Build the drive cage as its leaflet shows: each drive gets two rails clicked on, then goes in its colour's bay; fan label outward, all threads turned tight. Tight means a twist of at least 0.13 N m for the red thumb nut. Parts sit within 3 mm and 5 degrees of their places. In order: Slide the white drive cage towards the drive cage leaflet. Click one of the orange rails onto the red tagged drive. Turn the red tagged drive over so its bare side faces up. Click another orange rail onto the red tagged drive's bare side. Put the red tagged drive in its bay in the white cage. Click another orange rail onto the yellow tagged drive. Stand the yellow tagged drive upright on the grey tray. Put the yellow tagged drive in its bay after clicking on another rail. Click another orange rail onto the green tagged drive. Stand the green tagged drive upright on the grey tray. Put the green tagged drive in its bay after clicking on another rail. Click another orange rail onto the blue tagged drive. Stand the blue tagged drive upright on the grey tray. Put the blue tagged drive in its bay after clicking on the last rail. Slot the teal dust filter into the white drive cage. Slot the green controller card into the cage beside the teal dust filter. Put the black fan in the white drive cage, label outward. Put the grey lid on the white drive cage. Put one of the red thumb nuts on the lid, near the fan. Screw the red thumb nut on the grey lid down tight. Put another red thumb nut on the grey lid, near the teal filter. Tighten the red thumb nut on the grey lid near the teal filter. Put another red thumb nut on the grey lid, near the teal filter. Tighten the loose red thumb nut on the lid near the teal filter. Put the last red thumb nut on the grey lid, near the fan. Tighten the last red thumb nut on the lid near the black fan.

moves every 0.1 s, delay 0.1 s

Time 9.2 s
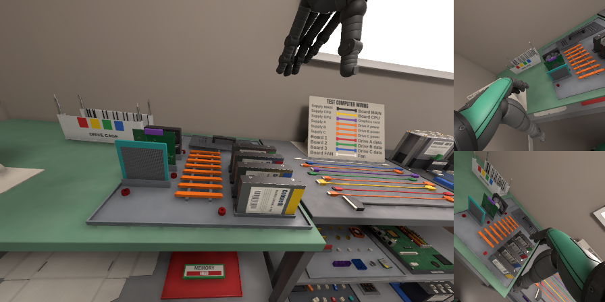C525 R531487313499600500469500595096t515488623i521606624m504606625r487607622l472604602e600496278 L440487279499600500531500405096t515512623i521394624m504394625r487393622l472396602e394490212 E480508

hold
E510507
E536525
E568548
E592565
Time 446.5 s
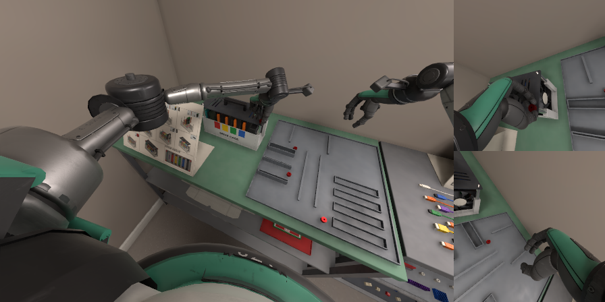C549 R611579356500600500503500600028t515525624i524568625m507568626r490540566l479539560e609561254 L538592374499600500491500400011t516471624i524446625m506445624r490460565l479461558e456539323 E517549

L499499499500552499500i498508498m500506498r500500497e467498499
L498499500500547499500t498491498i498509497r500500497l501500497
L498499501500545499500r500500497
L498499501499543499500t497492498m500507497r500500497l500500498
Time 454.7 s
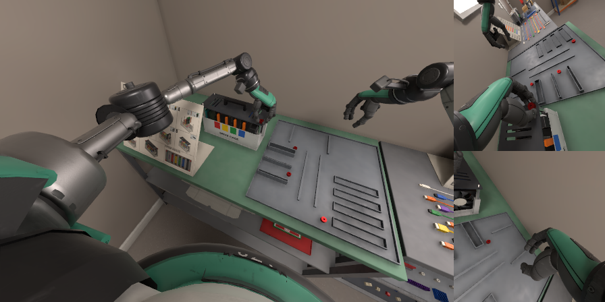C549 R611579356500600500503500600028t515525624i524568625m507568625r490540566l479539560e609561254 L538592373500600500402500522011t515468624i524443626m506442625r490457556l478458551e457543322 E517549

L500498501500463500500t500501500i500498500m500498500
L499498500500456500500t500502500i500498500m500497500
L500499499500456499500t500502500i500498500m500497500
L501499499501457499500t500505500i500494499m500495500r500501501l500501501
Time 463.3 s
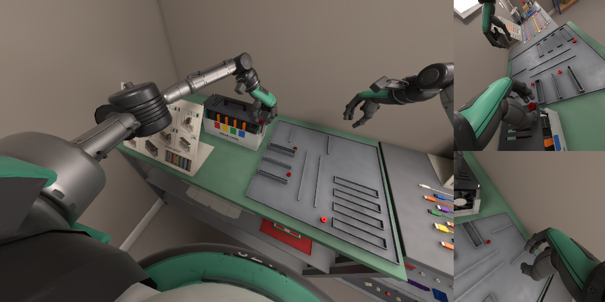C549 R611579356500600500503500600028t515525624i524568625m507568625r490540566l479539560e609561254 L538592373500600500402500519025t515472624i524433625m506433625r490459564l478461557e456543322 E517549

L499498499500457500500r500500502l500500502
L500497499500457499500
L501499499500458499500e485498499
L502501499500455500500e497515496
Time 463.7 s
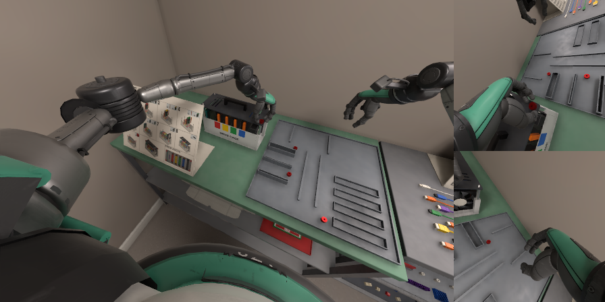C549 R611579356500600500503500600028t515525624i524568625m507568625r490540566l479539560e609561254 L538591373499600500409499458024t515472624i524434625m506433625r490459566l478461559e443540323 E517549

L502501500500450500500e509520496
L501499501500446500500
L500499501500443500500
L500500501501441501500t500497500i500504500m500503500
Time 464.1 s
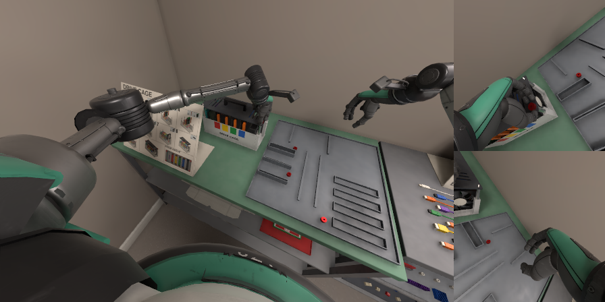C549 R611579356500600500503500600028t515525624i524568625m507568625r490540566l479539560e609561254 L538591373501600499463500407024t515472624i524434625m506433625r490459566l478461559e445546322 E517549

L500500500500440501500t500496500
L500500500500442501500i500504500m500504500e559495491
L500501499500447502500t500499500i500505500m500504500
L499502499499452502500t500501500e558483482
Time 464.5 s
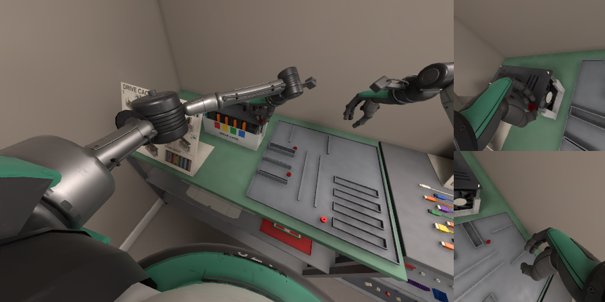C549 R611579356500600500503500600028t515525624i524568625m507568625r490540566l479539560e609561254 L538591374501600501547500412018t515470624i524438625m506436625r490459566l478461559e466546320 E517549

L499502498499468501500i500505500m500504500
Li500505500m500504500
L499499499500511500500t500501500i500505500
L499499499499533500500i499505500m500499500e458504517
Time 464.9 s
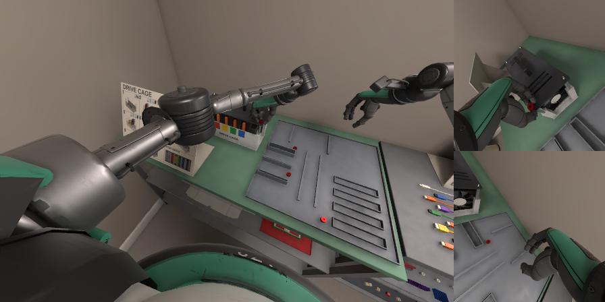C549 R611579356500600500503500600028t515525624i524568625m507568625r490540566l479539560e608561254 L538592374500600500575500433014t515471624i524444626m506440625r490459566l478461559e482541314 E517549

L499500499499545500500t500496499i499502499m500501499
L500500499500552500500t501491498i499503498m500503499r500500498l501500498e444500515
L501501498500557500500t501487497i498505497m500505498r500500497
L500500498499560500500m500505498l501500497
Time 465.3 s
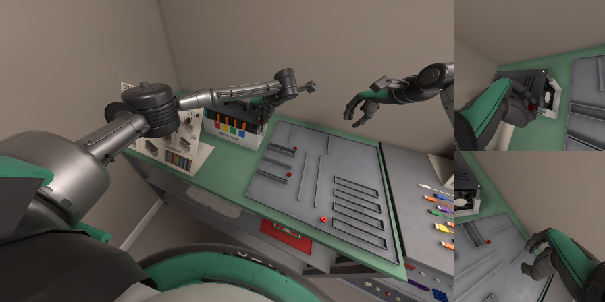C549 R611579356500600500503500600028t515525624i524568625m507568625r490540566l479539560e609561254 L538592374500600500514500401011t516469624i524445625m506441625r490459565l479461558e462543321 E517549

L499499498499558500500i498507498m500505498r500500497e455499501
L499499499500553499500m500506498r500500497l501500498
L499499500500549499500t499491497i499508497l500500498
L499499500499547499500t498491497r500500497l500500498
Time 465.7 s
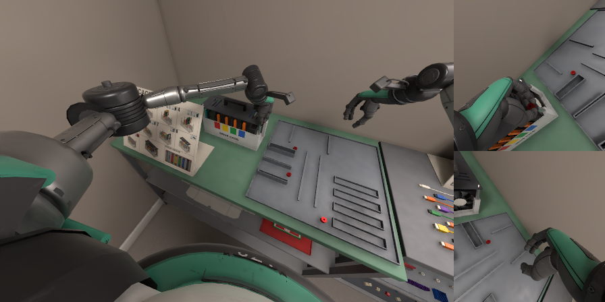C549 R611579356500600500503500600028t515525624i524568625m507568625r490540566l479539560e609561254 L538592373499600500436499423009t517467624i523444626m506441625r490459561l479461556e444543322 E517549

L499500500499545499500
L499499500500544499500t497491497r500499497l500499498
L499499500500545499500
L499500501499547500500
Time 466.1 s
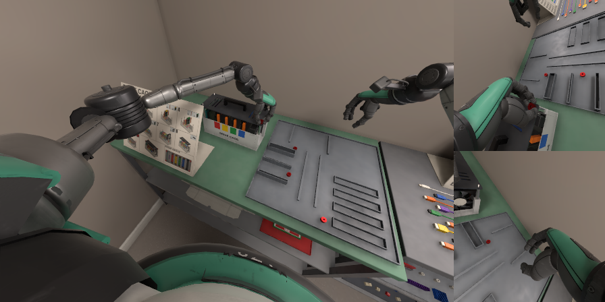C549 R611579356500600500503500600028t515525624i524568625m507568625r490540566l479539560e609561254 L538592373499600501402499481008t518467624i524445625m506442625r490459559l479460553e444544322 E517549

L499500502499537499500t494491497i498505498r500499498l500499498
L500499501499518499500
L499499501500505500500
Lt491491497r499499499
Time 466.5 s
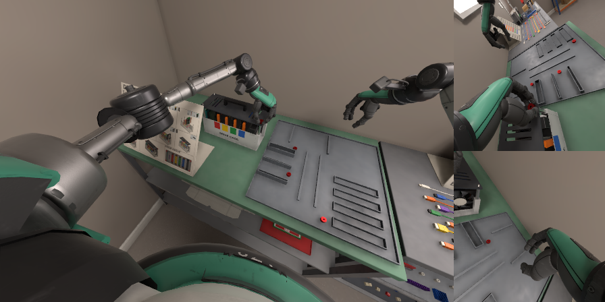C549 R611579356500600500503500600028t515525624i524568625m507568625r490540566l479539560e609561254 L538592373500600500403500522008t520467624i523445625m506443625r490458557l478459551e456544322 E517549

hold
Lt495496499i500503499m500502499
L500500501499501500500t501500500i500501500m500501500r501501500
Lt501501500i500499500m500499500
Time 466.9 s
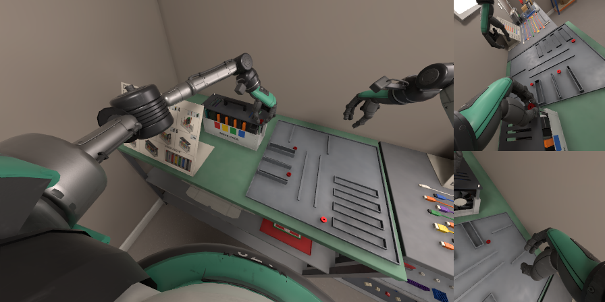C549 R611579356500600500503500600028t515525624i524568625m507568625r490540566l479539560e609561254 L538592373500600500403500523009t520467624i524445625m506442625r489457556l478459551e457544322 E517549

L500500501500500500500t500501500i499499500m500498500
L499500500500499500500t499502500i499498500m500497500
Lt499503500i500498500m500497500
Lt497506500i500490499m500492500r500501502l500501503
